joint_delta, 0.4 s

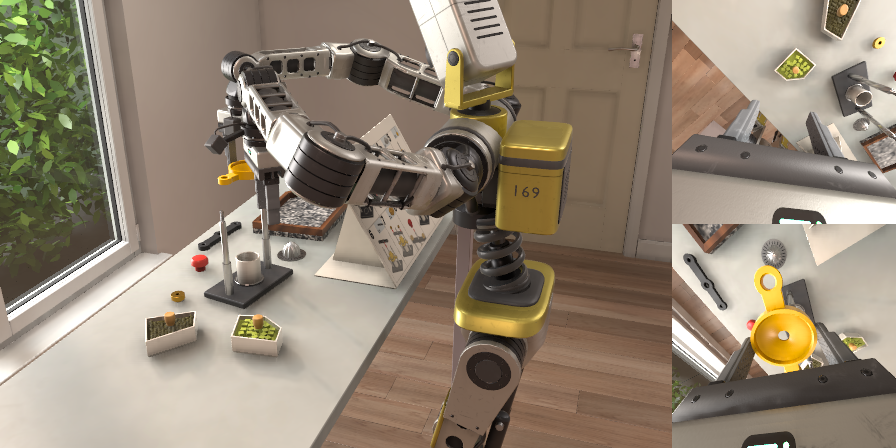R joints 111 -2 -102 53 -66 93 -21, 517 26 1136, 0 0 -100, -96 28 0, 82. L joints 142 66 -119 119 -63 97 -90, 339 280 1162, 0 0 -100, 65 -76 0, 66. Torso joints 468. Base. Camera -210 1304 1633, 35 -85 -40, -93 -37 -3

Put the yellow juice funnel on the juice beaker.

R471405504418490494453488 L500500500501500500500500 B500500500
